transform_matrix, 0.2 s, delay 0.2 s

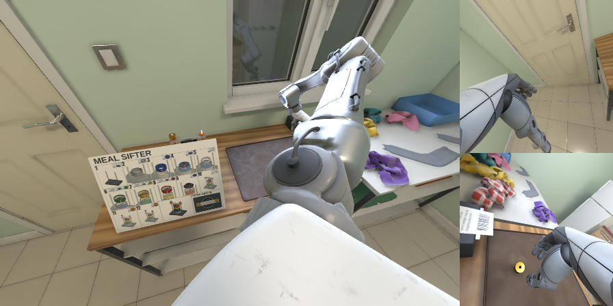R 225 -834 100, 0 1 -100, -97 -24 0, 41, tips 14 22 134, 25 80 135, 7 79 135, -11 44 71. L 490 448 372, 0 0 -100, -100 0 0, 104, tips 9 10 133, 25 -112 135, 6 -113 135, -11 -113 131. Base. Head -51 45. Camera 103 -65 628, 44 -55 -71, -78 -62 0
right matrix: 0.240 -0.971 -0.002 0.225 -0.971 -0.240 0.013 -0.834 -0.014 -0.001 -1.000 0.100; gripper: 0.041; thumb: 0.014 0.022 0.134; index: 0.025 0.080 0.135; middle: 0.007 0.079 0.135; ring: -0.011 0.044 0.071
left matrix: 0.000 -1.000 -0.002 0.490 -1.000 0.000 -0.001 0.448 0.001 0.002 -1.000 0.372; gripper: 0.104; thumb: 0.009 0.010 0.133; index: 0.025 -0.112 0.135; middle: 0.006 -0.113 0.135; ring: -0.011 -0.113 0.131
base: 0.000 0.000 0.000
head: -0.898 0.787

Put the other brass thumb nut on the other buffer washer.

right matrix: 0.333 -0.943 -0.004 0.218 -0.943 -0.333 0.002 -0.843 -0.003 0.003 -1.000 0.066; thumb: 0.014 0.021 0.134; ring: -0.011 0.043 0.071
left matrix: 0.000 -1.000 -0.001 0.490 -1.000 0.000 -0.001 0.448 0.001 0.001 -1.000 0.372
head: -0.895 0.786
